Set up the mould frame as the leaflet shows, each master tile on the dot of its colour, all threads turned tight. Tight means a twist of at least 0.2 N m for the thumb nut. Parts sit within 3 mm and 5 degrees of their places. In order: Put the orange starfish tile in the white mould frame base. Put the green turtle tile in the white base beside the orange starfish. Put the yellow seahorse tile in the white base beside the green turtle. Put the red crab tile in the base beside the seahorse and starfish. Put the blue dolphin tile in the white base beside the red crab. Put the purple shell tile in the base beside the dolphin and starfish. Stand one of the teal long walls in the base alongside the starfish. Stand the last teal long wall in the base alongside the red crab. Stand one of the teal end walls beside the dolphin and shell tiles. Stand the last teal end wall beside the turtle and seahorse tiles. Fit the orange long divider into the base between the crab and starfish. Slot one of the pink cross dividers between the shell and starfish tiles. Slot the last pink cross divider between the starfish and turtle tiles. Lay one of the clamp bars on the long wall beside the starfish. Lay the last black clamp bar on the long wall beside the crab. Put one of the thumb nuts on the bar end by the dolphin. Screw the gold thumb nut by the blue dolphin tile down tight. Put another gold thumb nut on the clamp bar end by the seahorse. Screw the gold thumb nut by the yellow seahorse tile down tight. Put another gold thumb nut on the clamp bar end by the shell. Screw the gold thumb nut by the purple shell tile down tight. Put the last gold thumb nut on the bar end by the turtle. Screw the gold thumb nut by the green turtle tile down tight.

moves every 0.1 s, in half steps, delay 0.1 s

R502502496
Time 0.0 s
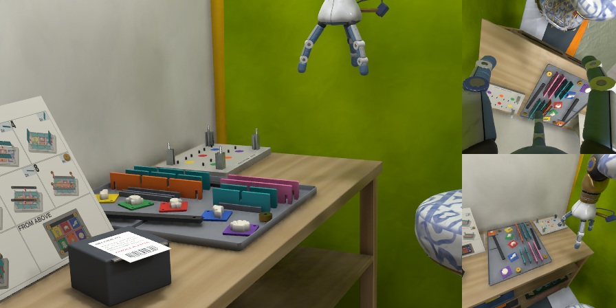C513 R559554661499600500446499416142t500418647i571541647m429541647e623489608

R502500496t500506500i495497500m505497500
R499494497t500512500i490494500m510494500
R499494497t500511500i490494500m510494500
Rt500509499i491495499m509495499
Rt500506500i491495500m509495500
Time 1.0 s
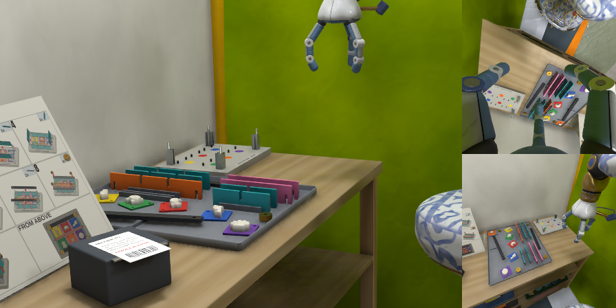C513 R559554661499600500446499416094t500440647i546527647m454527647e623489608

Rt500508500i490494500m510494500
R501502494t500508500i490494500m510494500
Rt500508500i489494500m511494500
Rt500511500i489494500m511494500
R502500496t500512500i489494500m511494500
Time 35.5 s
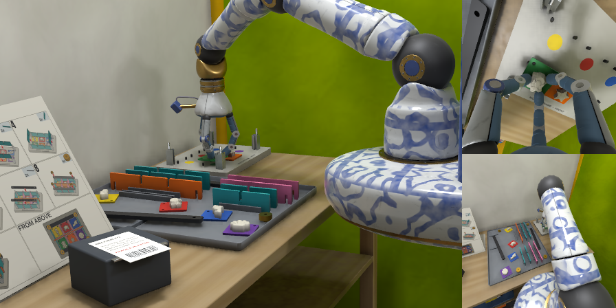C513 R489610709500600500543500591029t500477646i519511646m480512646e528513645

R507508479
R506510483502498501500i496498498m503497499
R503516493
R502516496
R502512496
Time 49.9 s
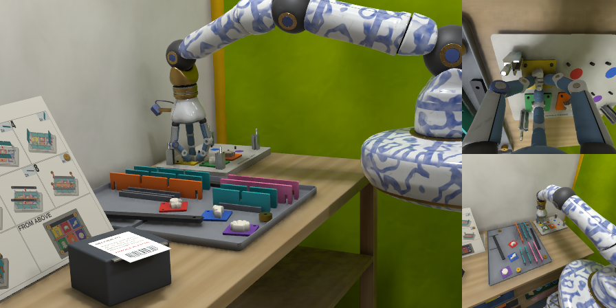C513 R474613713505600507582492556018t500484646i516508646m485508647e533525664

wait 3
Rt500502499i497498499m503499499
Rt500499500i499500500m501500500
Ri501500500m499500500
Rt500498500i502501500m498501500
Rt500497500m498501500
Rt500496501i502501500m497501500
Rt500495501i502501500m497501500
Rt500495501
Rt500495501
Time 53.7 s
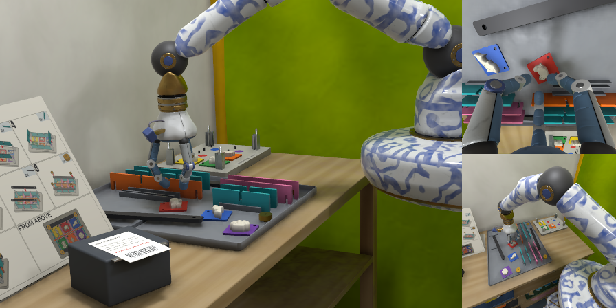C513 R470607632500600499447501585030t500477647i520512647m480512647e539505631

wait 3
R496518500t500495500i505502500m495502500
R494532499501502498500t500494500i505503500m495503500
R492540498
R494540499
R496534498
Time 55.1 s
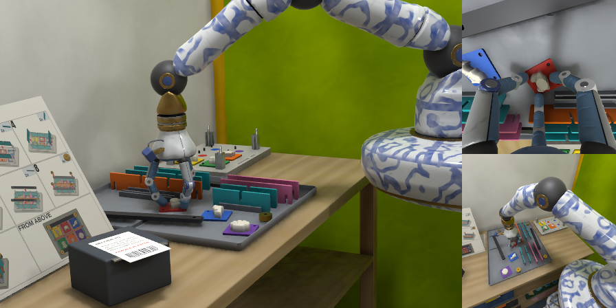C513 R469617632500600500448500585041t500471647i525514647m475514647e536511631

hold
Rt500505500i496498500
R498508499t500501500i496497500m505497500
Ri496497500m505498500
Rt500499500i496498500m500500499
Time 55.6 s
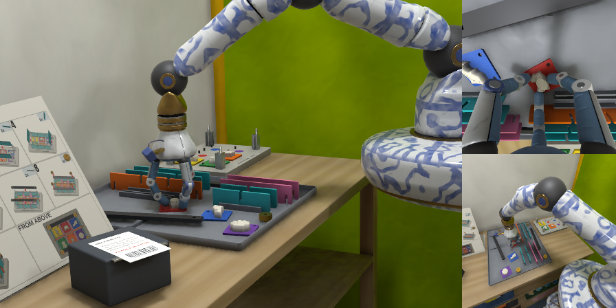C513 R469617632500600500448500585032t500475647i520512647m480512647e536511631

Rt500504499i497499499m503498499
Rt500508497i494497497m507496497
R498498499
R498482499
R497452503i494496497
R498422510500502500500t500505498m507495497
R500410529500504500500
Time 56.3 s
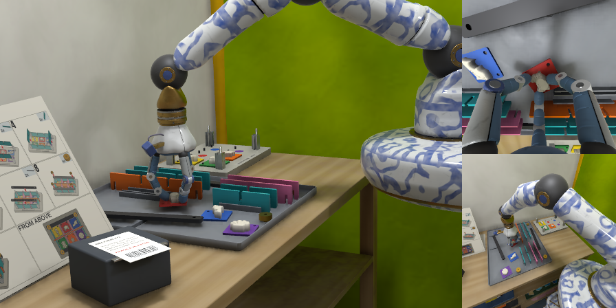C513 R469612632500600500448500585029t500476646i519511646m481511646e537508631

R503416556501508498500
R506440587501512498500
R509470610500518500500
R513492625500520500500
R512502631501520498500
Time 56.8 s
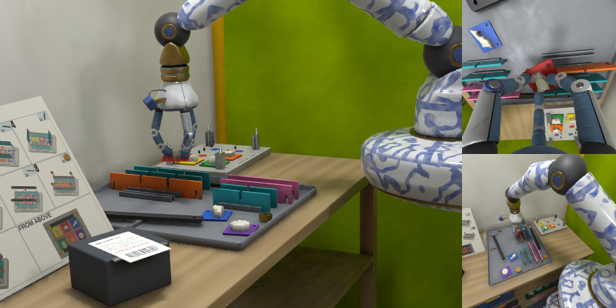C513 R471593649500600500456500590029t500476646i519511646m481511646e543498639

R512504631501520498500
R512504631501522498500
R514504632500522500500
R513504629500520500500
R513504629500520500500
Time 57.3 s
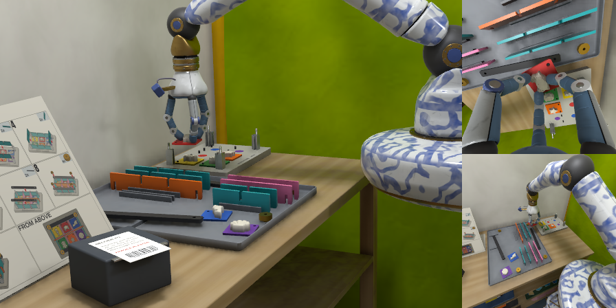C513 R476593684500600499474501597029t500476646i519511646m481511646e543499655

R512504631501520498500
R513506629502518501500
R513510625502514501500
R511518606502510501500
R507528580
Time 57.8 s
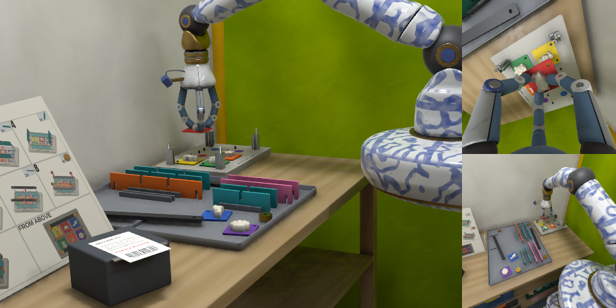C513 R480594717500600499490501599029t500476646i519511646m481511646e543509672

R502544547
R497560521
R496562505
R496552498
R496536498
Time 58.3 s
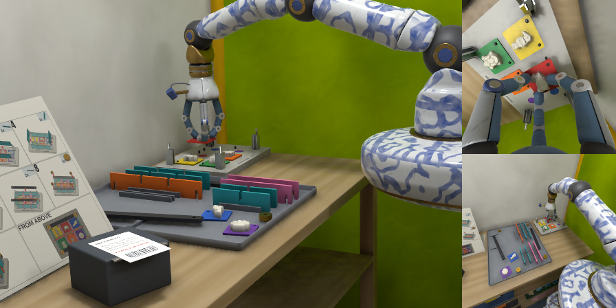C513 R481605729500600500492500600029t500476646i519511646m481511646e541521680

R496522498
R496512500
hold
hold
hold
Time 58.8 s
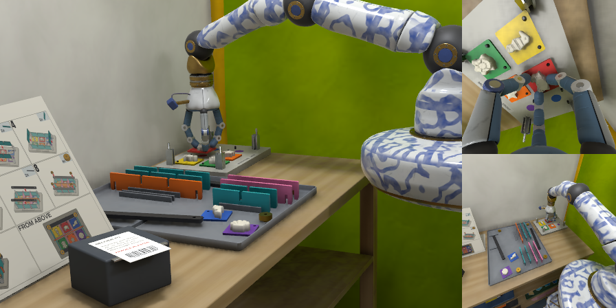C513 R481610729500600500492500600029t500476646i519511646m481511646e541523681

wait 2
R498510499500502500500
R500516500
R500520500
R498518499
R496514498
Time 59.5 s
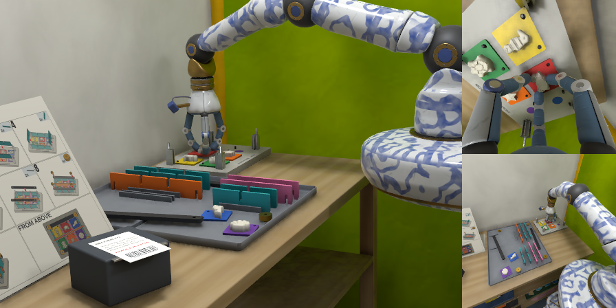C513 R482612729500600500492500600029t500476646i519511646m481511646e541523681

R496510498
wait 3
Ri494497498m506494497
hold
hold
Rt500503499i497498499m503497499
Rt500501500i500499500m500501500
Rt500499500i501501500m499501500
Rt500498500i502501500m499501500
Rt500497500i502501500m498501500
R497506501t500497500i503501500m497501500
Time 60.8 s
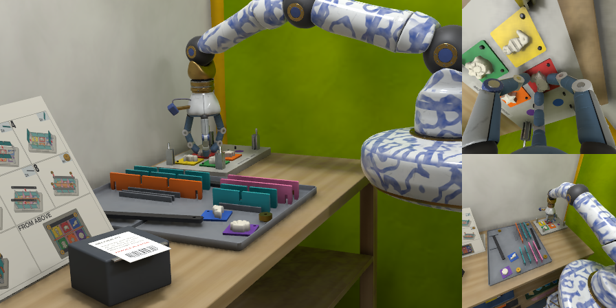C513 R482613729500600500492500600034t500473646i521512646m479512646e540524681

Rt500497500i504502500m496502500
Rt500497500
Rt500497500m497502501
Ri503502501m497502501
R496496498
R496478500t500501500
R496454498t500502500i501501500
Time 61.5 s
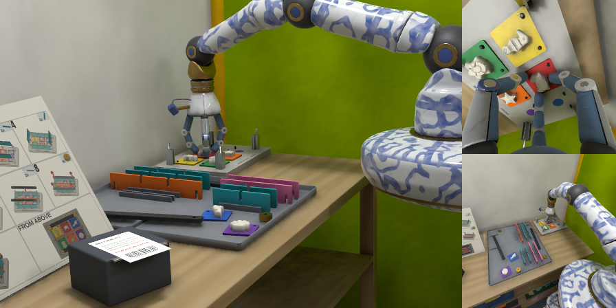C513 R482613729500600500492500600042t500470646i525514646m476514646e540524681

R499432497
R499430478501500498500i499500500
R500444447
R502466409501502498500
R504482381t500499500
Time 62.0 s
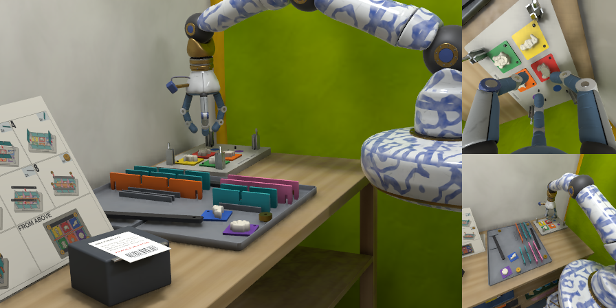C513 R482598724500600500493500600042t500472646i525515646m475515647e543513676

R506494366498504499500
R507500360498504499500
R509502361499504497500
R508502363499504497500
R508504363499504497500e521462426
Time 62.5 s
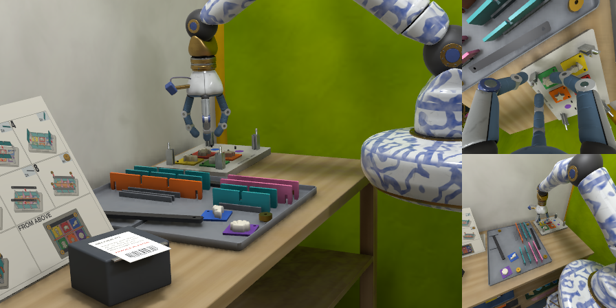C513 R484595691500600500496500600042t500471646i525515646m475515647e547495656

R509504361498504499500
R508502363500506500500
R508502363501506498500
R508502363499504497500
R508504363498504499500
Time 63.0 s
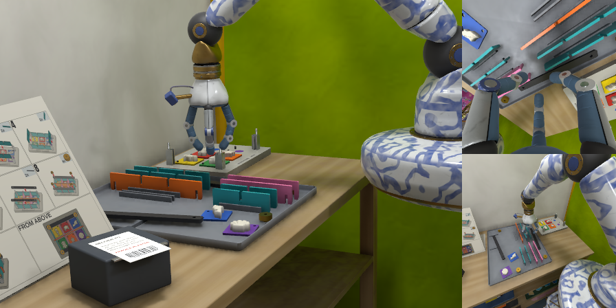C513 R487595655500600501501499600042t500471646i525515646m475515647e551488637

R508504363498504499500
R507508365498504499500
R506520377
R505540399500502500500
R503552431
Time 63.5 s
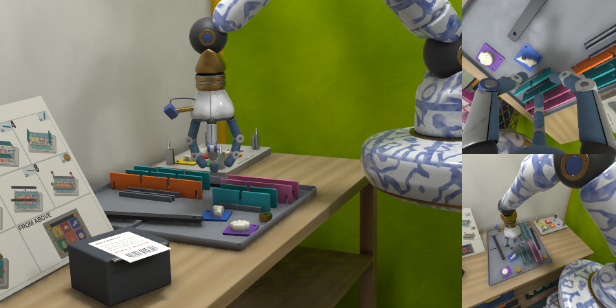C513 R490596620500600500504500600042t500471646i525515646m475515647e555488621

R500550462
R498536486498500499500
R497524497
hold
R497508501
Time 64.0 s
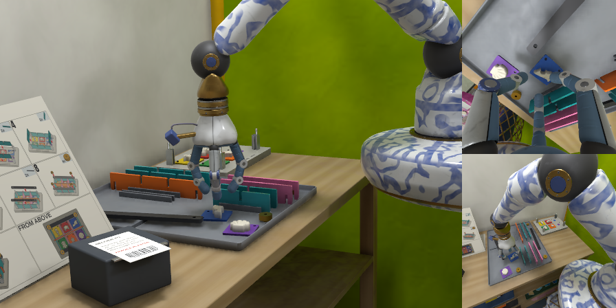C513 R491606611500600500505500600042t500471646i525515646m475515647e552493615

hold
hold
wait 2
Rt500504500i496498500m504498500
hold
Rt500504500i496497500m504497500
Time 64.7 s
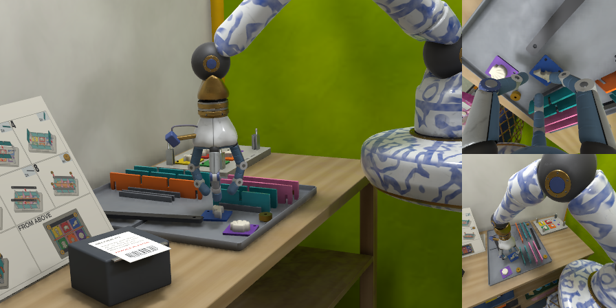C513 R491606611500600499505501600038t500473646i523514647m476514647e552493616

Rt500504500i496497500m504497500
Rt500501500i499499500m501499500
Rt500504499i495497498m506497498
Rt500501500i499500500m502499500
Rt500502500i497499499m503499499
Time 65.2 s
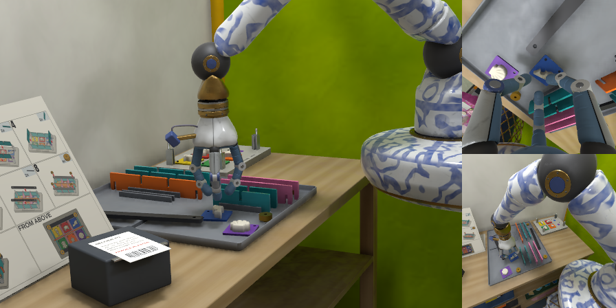C513 R491606611500600499505501600027t500478646i518510646m482510646e552493616

Rt500504499i494497498m505497498
Rt500500501i500499500m501500500
R496510498i503501501m498501501
R494524499t500499501i504502502
R494536499
R494540499
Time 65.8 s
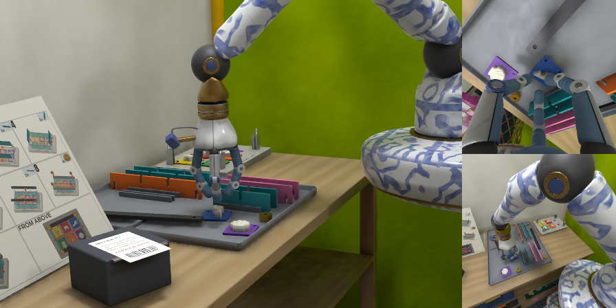C513 R491608611500600500505500600025t500478647i518510646m483510646e551494615

R496536498500502500500
R496532498
R496524498
R496516498
R496510498
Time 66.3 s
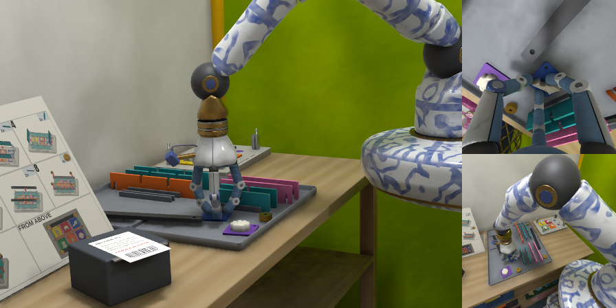C513 R490616611500600500506500600026t500479647i519510647m482510646e547499615

hold
hold
R498506499t500505500i496498500m504498500
hold
Rt500505500
Rt500505500i497498501m504498501
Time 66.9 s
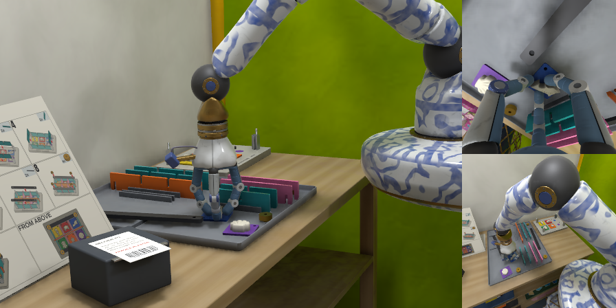C513 R490617611500600500506500600020t500482647i516509646m484509646e547499614

Rt500505500i501501501m499500501
Rt500503498i497499498m503498498
Rt500505497i493496496m507496496
hold
R498496499t500506497m507496497
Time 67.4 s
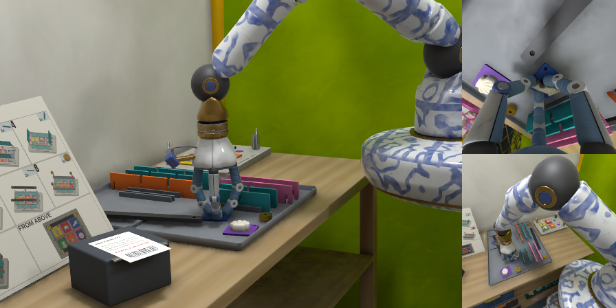C513 R490617611500600500506500600016t500485647i514508646m485509646e547499614

R498478499t500505498i494498498
R497450503i496501499m507496497
R495420511t500502499
R497410531m507495497
R497416560501502498500
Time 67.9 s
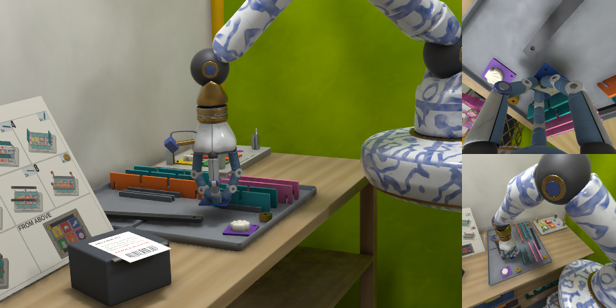C513 R490607612500600499506501600011t500488645i512505645m486508646e551493616

R496442591501504498500
R494472614501506498500
R493492629500506500500t500501500i497503500m505495497
R492500633500508500500i498503500m504496497
R494504634501508498500m505496497
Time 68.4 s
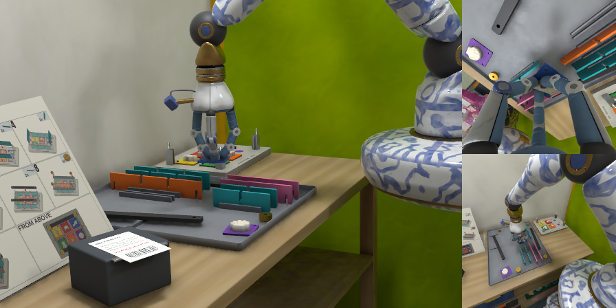C513 R490593636500600499509501600011t500488645i512506645m486508646e555486628

R494506634501508498500
R493504635502508501500
R495504634502508501500
R495504634502508501500
R493504635500508500500
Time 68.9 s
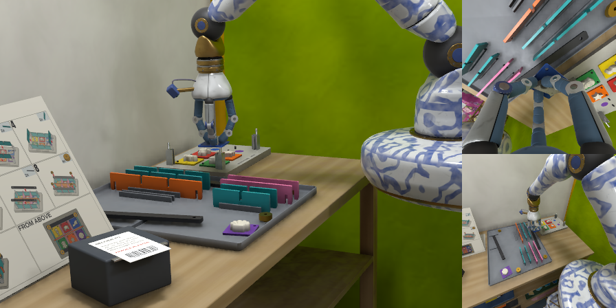C513 R489593671500600499517501599011t500488646i512507645m486507646e551488643

R494504634500506500500
R494504632500506500500
R494504632502508501500m507496497
R495504636502508501500t500499500m507497497
R495506634502506501500t499500500
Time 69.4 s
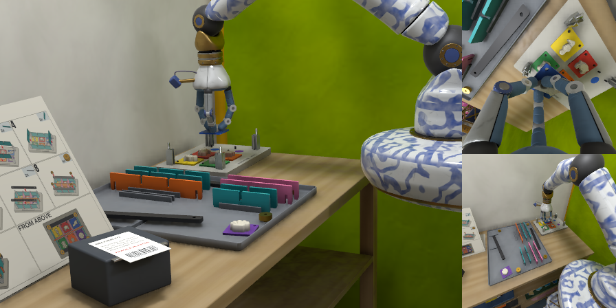C513 R488593706501600499523501597011t500488646i512507645m486507646e546498662

R497508631502506501500t500501500i497501499m508496496
R496516615t500502499i496501499
R495528588
R495544555
R495562524
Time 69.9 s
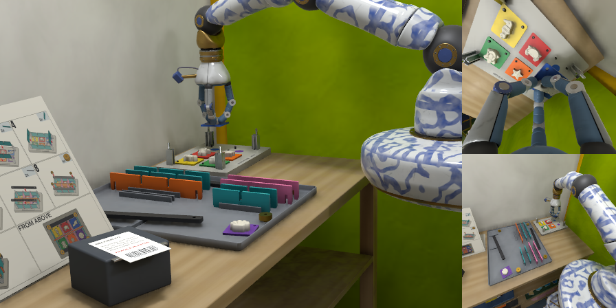C513 R488596737501600499526500596011t500488646i512507645m487507646e544516682

R496564505t499500500i497501499
R496554498i498502499m506497497
R496536498
R496522498
R496512498
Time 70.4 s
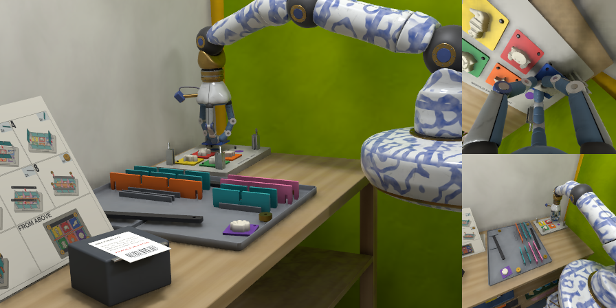C513 R488609740501600500526500596011t500488646i512507645m487507646e543524685

hold
hold
hold
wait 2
R493506506500504500500
R491510511502508501500
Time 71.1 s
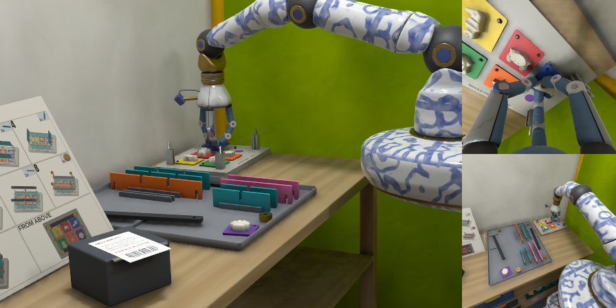C513 R488610740500600500526500596011t500488646i512507645m487507646e543524685

R493516510
R497518503
R497516501
R496512500
R496508500
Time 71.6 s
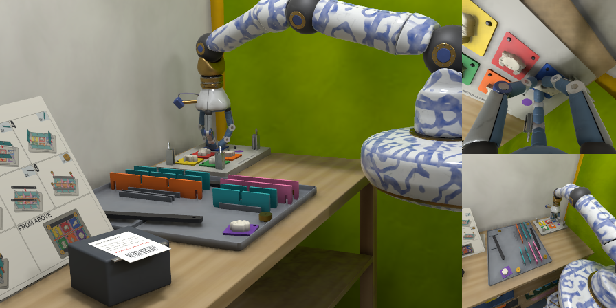C513 R487613741500600501530499596011t500488646i512507645m487507646e542528686

Ri498501500
hold
Rm505498498
Rm506497497
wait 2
Ri499501500m503499499
Ri499500500m500500501
Rt500499500i501501500m499500500
Rt500498500i502501500m498501500
Rt500497500i503502500
Rt500496500i503502500m497502500
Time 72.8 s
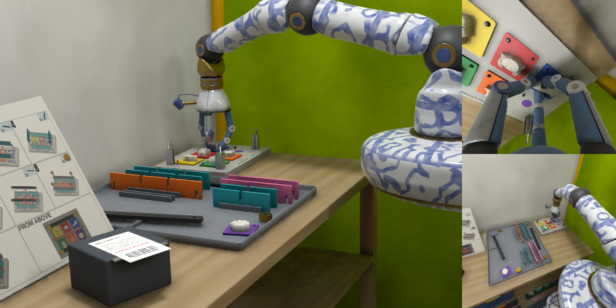C513 R487613741500600501530499596014t500486646i513507645m485508646e542528686

Rt500496500i504503500m496503500
Rm495503500
Ri501501500
Rm496502501
R498494499
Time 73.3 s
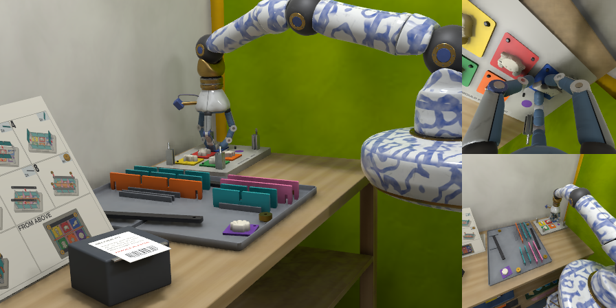C513 R487614741500600501530499596023t500482646i517510645m481511645e542528686

R498478499m498501501
R498454499t500498501i500500501m501500501
R496434498t500497501i501500501m502499500
R498432481501496498500i501501501m502499500
R500444452501490498500i501501501
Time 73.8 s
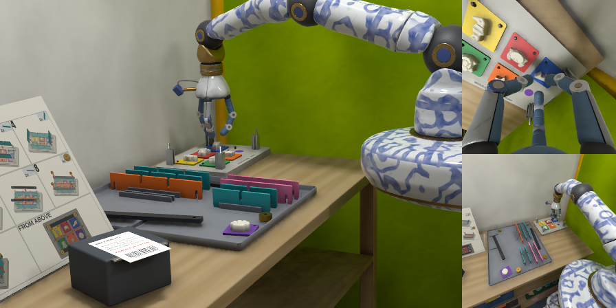C513 R487603741500600501529499596025t500480646i517510646m481511646e543523685

R504464414500474500500t500499500
R506482386500450500500
R508494374498426499500
R508498374498406499500
R509502381498394499500
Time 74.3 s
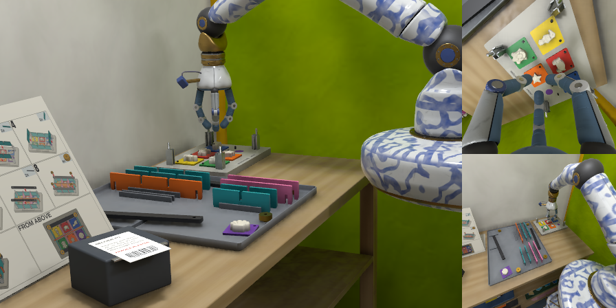C513 R489595716499600501488499599026t500479647i518511647m481511646e547502670

R509502385498390499500
R506502386498390499500
R506502386500390500500
R508502387500390500500
R509502390499392497500
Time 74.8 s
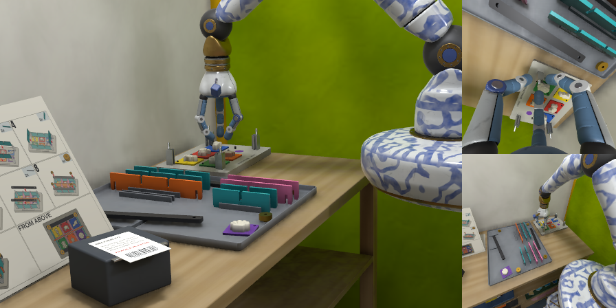C513 R492595686498600500411498545026t500479647i518511647m481511646e554489661

R506502391499392497500
R507504389498392499500
R508502387498392499500
R507502389500392500500
R506502391500392500500
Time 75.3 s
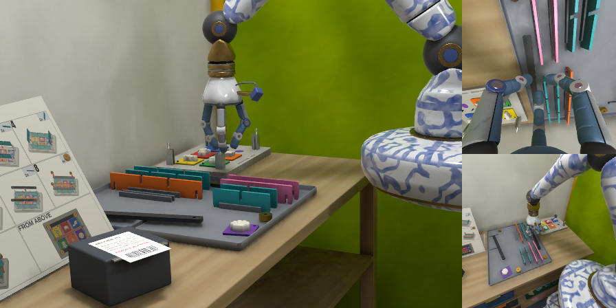C513 R495595657500600499413499450026t500479647i518511647m481511646e558483655

R507502389498392499500
R507502389498392499500
R507504389500392500500
R508504387500392500500
R507502384500392500500
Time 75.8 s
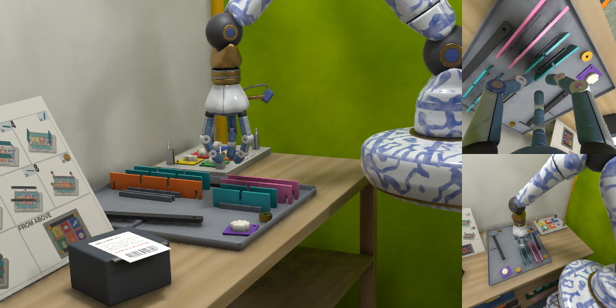C513 R498595628500600500493500400026t500479647i518511647m481511646e557483650

R506504382500400500500
R508508374500410500500
R508522383498434499500
R507542404498460499500
R503552435497480501500
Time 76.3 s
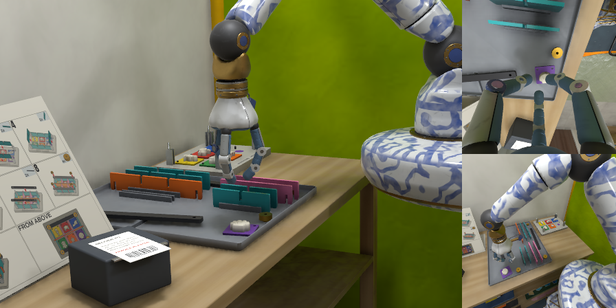C513 R501597598501600500565500424026t500479647i518511647m481511646e551488641

R500548467
R498534490
R496522498500500500500
R496514498
hold
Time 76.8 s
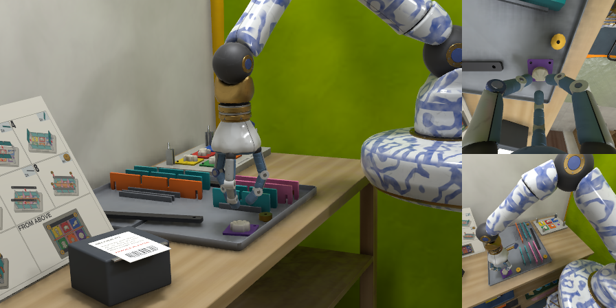C513 R501606591500600500569500428026t500479647i518511647m481511646e546494636

hold
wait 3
Rt500494500i505503500m495503500
Rt500492500i508504500m493504500
hold
Ri504502500
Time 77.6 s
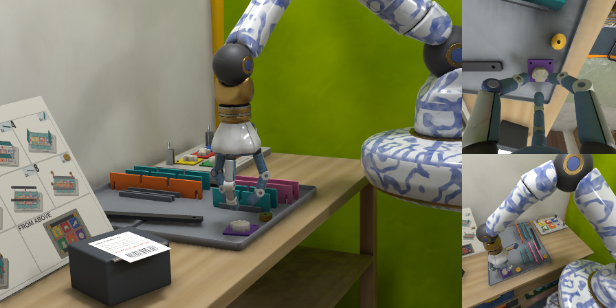C513 R501606591500600500569500428038t500473647i523513647m477513646e545495636

hold
hold
R499510497
R501524494
R500536491
R499542493
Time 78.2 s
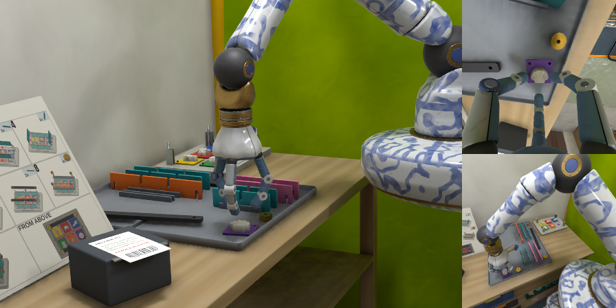C513 R502609591500600500569500428043t500471647i526515647m474515646e545496635

R500542496
R499536497
R498526499
R496518498
R496510498
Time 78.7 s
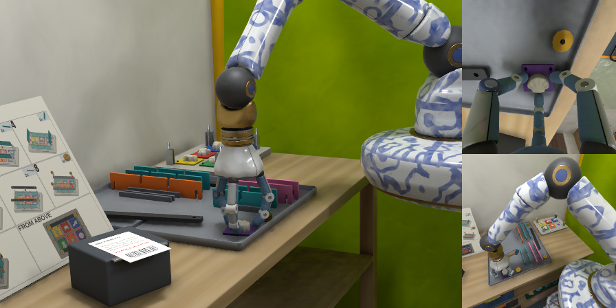C513 R502617590500600500569500428043t500471647i526515647m474515646e542500633

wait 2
Rt500505500i496498500m504498500
hold
Rt500505500i496498500m504498500
Rt500505500i496498500m504498500
Rt500499500i496498500m499500500
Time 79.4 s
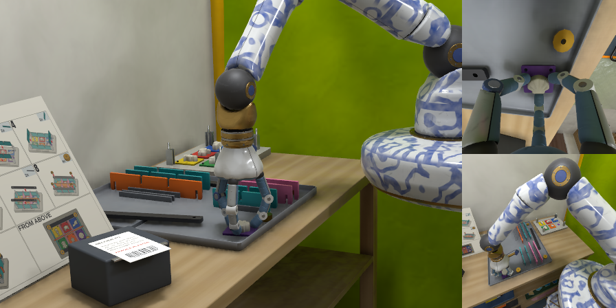C513 R502617590500600500569500428034t500476646i522512646m477513647e541500633

Ri496498500
Rt500503499i497498499m504497498
Rt500507498i494497497m509495497
R498496499
R498478499
R497450503500502500500i495497498m506496498
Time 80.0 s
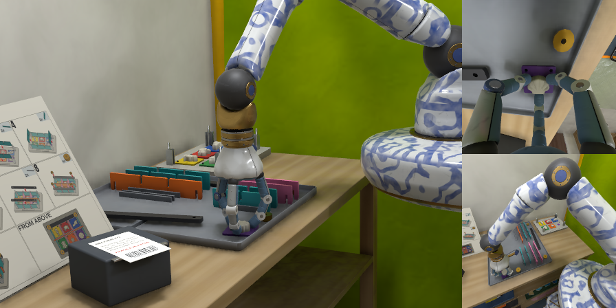C513 R502617590500600500569500428029t500478646i519511646m479512646e542500633

R498420510500508500500
R497408530500522500500
R497414558501542498500
R496438584501566498500
R497468602501590498500
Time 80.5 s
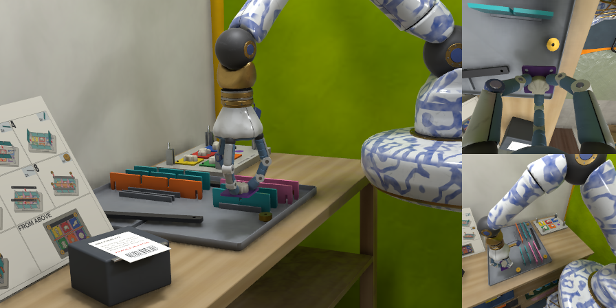C513 R502598596499600499557500418029t500478646i519511646m479512646e551488639

R497492607501604498500
R494502603501610498500
R496504599501610498500
R497506598501608498500
R497504598501608498500
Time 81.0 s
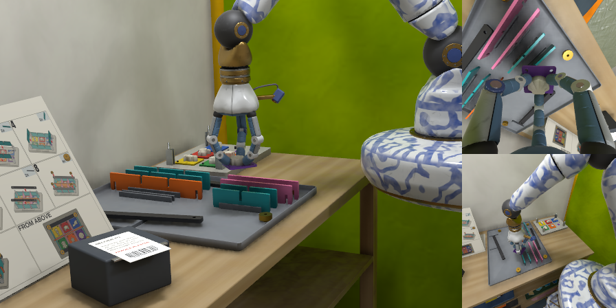C513 R502593623500600499470499405029t500478646i519511646m479512646e560481645

R497504598501610498500
R495504597501610498500
R496504595501610498500
R496504595501610498500
R498504596503608499500
